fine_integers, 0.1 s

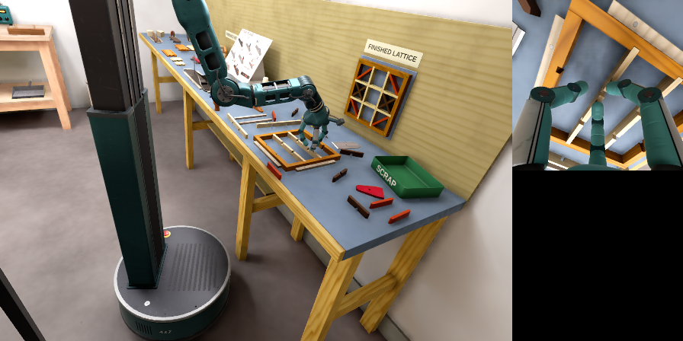R 546 68 895, 7 2 -100, -91 -40 -7, 29, tips 0 -24 152, 19 11 152, -19 11 151. Base. Camera 217 -885 1393, 11 83 -55, 99 -7 10
54602,6809,89509,-25841,16829,-707,2866,0,-2379,15248,1935,1117,15159,-1884,1088,15140,0,0,0

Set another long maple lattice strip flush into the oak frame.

54241,7277,90201,-26173,16402,-587,3289,0,-2374,15252,2135,1217,15359,-2284,1288,15340,-2,0,2
